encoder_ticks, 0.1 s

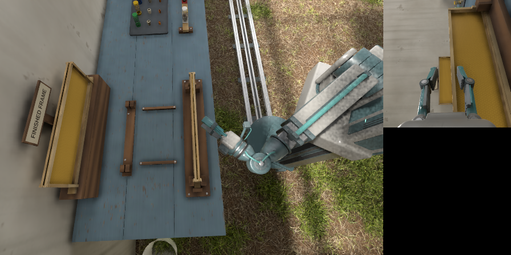R joints -65 81 15 12 -91 -79 9, 473 382 166, 97 -24 -1, -1 0 -100, 44. Torso joints 615. Base. Camera 408 602 792, 16 -28 -95, -90 -45 -2
1306,2967,15,12,1007,1149,2154,44,615,0,0,2048

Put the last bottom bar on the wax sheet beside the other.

1289,3035,11,8,1022,1132,2084,78,615,0,0,2048
